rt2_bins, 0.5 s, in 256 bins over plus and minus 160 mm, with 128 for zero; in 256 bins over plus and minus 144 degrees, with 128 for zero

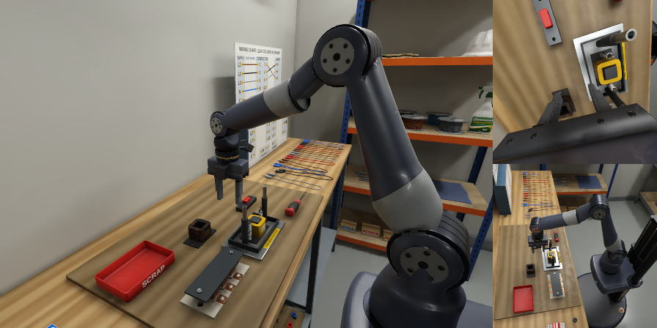R 528 -119 123, 0 0 -100, -100 4 0, 52. Base. Camera 194 477 489, 39 -85 -36, -91 -42 -1

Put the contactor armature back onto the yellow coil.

0 137 35 93 128 128 128 133 128 128 128
